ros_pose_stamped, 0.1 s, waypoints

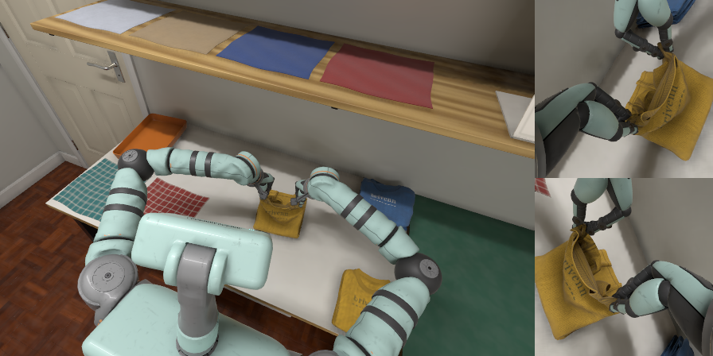R 582 -50 937, -5 -4 -100, 82 57 -7, 0, tips 13 30 106, 18 42 106, 4 44 106. L 560 69 937, -7 2 -100, -96 27 7, 0, tips 13 -31 105, 18 -42 105, 4 -39 103. Base. Camera 26 -126 1641, 64 22 -74, 38 -92 5
right_pose: {position: {x: 0.5823, y: -0.0500, z: 0.9369}, orientation: {x: -0.461, y: -0.887, z: 0.030, w: 0.015}}
right_gripper: {position: 0.0002}
right_thumb: {thumb_x: 0.0129, thumb_y: 0.0305, thumb_z: 0.1057}
right_index: {index_x: 0.0179, index_y: 0.0422, index_z: 0.1055}
right_middle: {middle_x: 0.0041, middle_y: 0.0444, middle_z: 0.1060}
left_pose: {position: {x: 0.5604, y: 0.0686, z: 0.9366}, orientation: {x: 0.604, y: -0.796, z: -0.029, w: 0.023}}
left_gripper: {position: 0.0000}
left_thumb: {thumb_x: 0.0129, thumb_y: -0.0306, thumb_z: 0.1050}
left_index: {index_x: 0.0183, index_y: -0.0420, index_z: 0.1055}
left_middle: {middle_x: 0.0037, middle_y: -0.0394, middle_z: 0.1035}
base: {forward: 0.0000, left: 0.0000, turn_left: 0.000}

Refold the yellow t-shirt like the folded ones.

right_pose: {position: {x: 0.5922, y: -0.0495, z: 0.9337}, orientation: {x: -0.464, y: -0.886, z: 0.025, w: 0.013}}
right_gripper: {position: 0.0001}
right_thumb: {thumb_x: 0.0189, thumb_y: 0.0743, thumb_z: 0.0779}
right_index: {index_x: 0.0142, index_y: 0.0142, index_z: 0.0885}
right_middle: {middle_x: 0.0042, middle_y: 0.0297, middle_z: 0.0970}
left_pose: {position: {x: 0.5651, y: 0.0712, z: 0.9333}, orientation: {x: 0.607, y: -0.794, z: -0.024, w: 0.020}}
left_thumb: {thumb_x: 0.0186, thumb_y: -0.0714, thumb_z: 0.0793}
left_index: {index_x: 0.0137, index_y: -0.0132, index_z: 0.0872}
left_middle: {middle_x: 0.0044, middle_y: -0.0293, middle_z: 0.0971}
base: {forward: -0.0003, left: 0.0000, turn_left: 0.000}
